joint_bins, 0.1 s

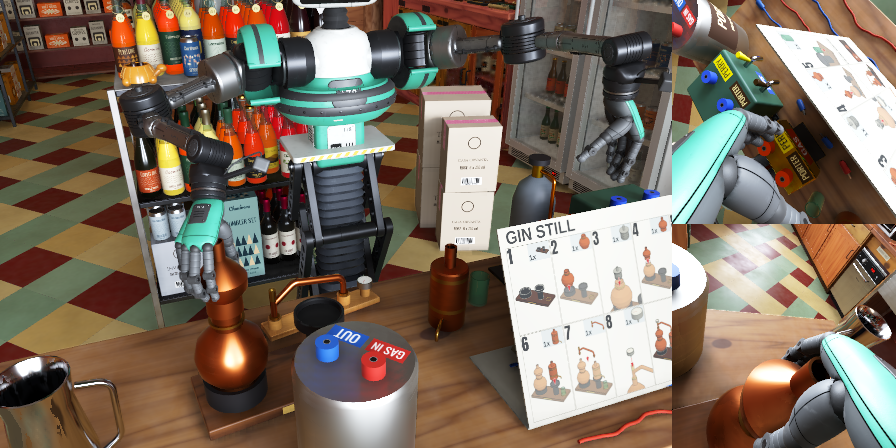R joints 67 66 -69 92 53 -64 67, 574 -385 282, 10 15 -98, 84 -54 0, 82, tips 15 -2 125, 22 93 126, 4 95 125, -13 91 121, -27 90 109. L joints 103 37 -101 44 -88 100 -83, 586 356 386, -4 -49 -87, 4 -87 49, 96, tips 15 12 123, 21 -106 124, 4 -106 125, -13 -107 122, -28 -104 102. Torso joints 431. Base. Camera 1425 -421 811, -85 24 -46, 29 96 -3

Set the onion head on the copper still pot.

126 127 127 127 126 131 129 178 128 128 128 128 128 128 128 128 128 128 128 128 128 128 128 128 128 128 128 128 128 128 255 128 128 128 128 128 128 128 128 128 128 128 128 128 128 128 128 128 128 128
